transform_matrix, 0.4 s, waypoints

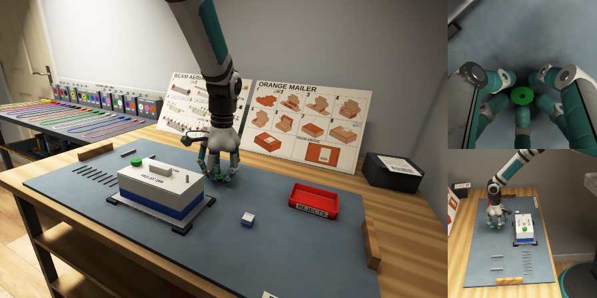R 696 -120 31, 0 0 -100, 98 -19 0, 34, tips 0 -25 147, 23 -7 146, 14 20 147, -15 21 147, -23 -7 147. Base. Camera 166 -254 338, 90 21 -38, 25 -97 5
matrix: 0.186 0.983 0.000 0.696 0.983 -0.186 0.003 -0.120 0.003 0.000 -1.000 0.031; gripper: 0.034; thumb: 0.000 -0.025 0.147; index: 0.023 -0.007 0.146; middle: 0.014 0.020 0.147; ring: -0.015 0.021 0.147; little: -0.023 -0.007 0.147
base: 0.000 0.000 0.000

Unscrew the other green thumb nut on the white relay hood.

matrix: 0.181 0.983 0.004 0.694 0.983 -0.181 -0.005 -0.111 -0.004 0.005 -1.000 0.061; gripper: 0.037; index: 0.025 -0.007 0.146; middle: 0.015 0.022 0.147; little: -0.024 -0.008 0.147
